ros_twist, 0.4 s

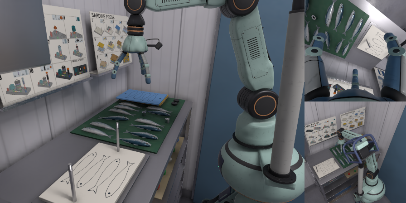R 438 148 1204, 0 0 -100, 0 100 0, 142, tips 0 -82 147, 71 41 147, -71 41 147. Base. Camera 124 816 1381, 31 -88 -36, -94 -35 4

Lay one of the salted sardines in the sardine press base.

twist: {linear: {x: 0.020, y: -0.022, z: -0.023}, angular: {x: 0.00, y: 0.00, z: -0.02}}
gripper: {position: 0.140}
thumb: {thumb_x: 0.000, thumb_y: 0.017, thumb_z: 0.000}
index: {index_x: -0.015, index_y: -0.007, index_z: 0.000}
middle: {middle_x: 0.015, middle_y: -0.007, middle_z: 0.000}
cmd_vel: {linear: {x: 0.001, y: 0.000}, angular: {z: 0.000}}
